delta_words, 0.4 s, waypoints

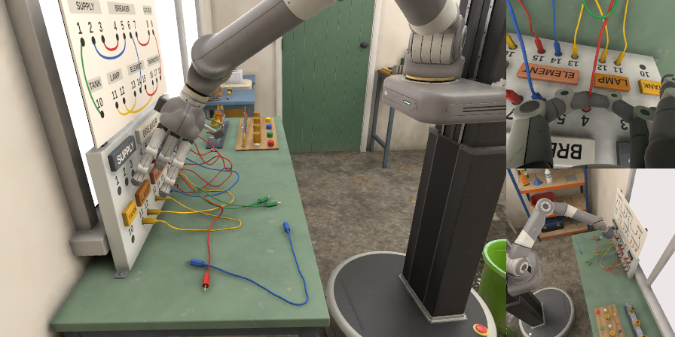R -239 312 732, -54 84 -2, 9 4 -100, 0, tips 0 -12 155, 30 113 167, 0 6 156, -30 111 168. Camera 479, -2 41 91, 100 4 0

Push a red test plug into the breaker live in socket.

R left 15 up 2 near 1 tipaway 0t500500502i500501499m500499502r500503498
